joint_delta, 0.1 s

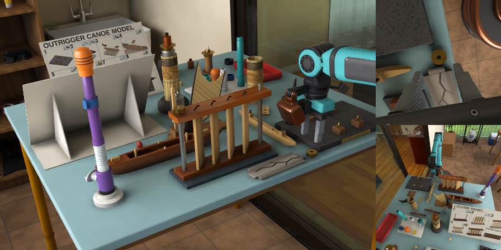R joints -25 -17 113 1 81 -83, 456 186 76, 3 4 -100, -95 -31 -4, 46. Camera -693 697 724, 89 -12 -44, -17 -98 -7

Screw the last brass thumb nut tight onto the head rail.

R499510508488505485500
